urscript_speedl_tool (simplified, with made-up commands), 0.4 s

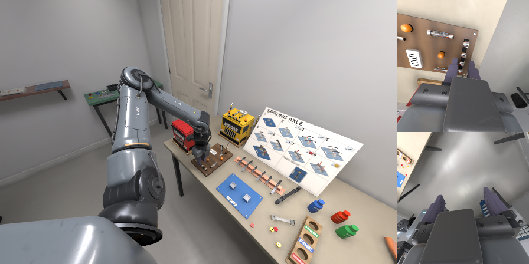R 291 50 -437, 0 100 0, 9 0 -100, 94. L 15 619 489, 0 100 0, -76 0 -65, 26. Base. Head 85 39. Camera 679, 0 63 77, 100 0 0

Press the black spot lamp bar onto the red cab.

right: speedl(in_tool([0.000, 0.000, 0.000, 0.00, 0.00, 0.00]), a=5)
right: rq_move(0)
left: speedl(in_tool([0.000, 0.000, 0.016, -0.01, -0.01, 0.00]), a=5)
left: rq_move(183)
set_base([0.000, 0.000, 0.000])
set_head([0.00, 0.00])
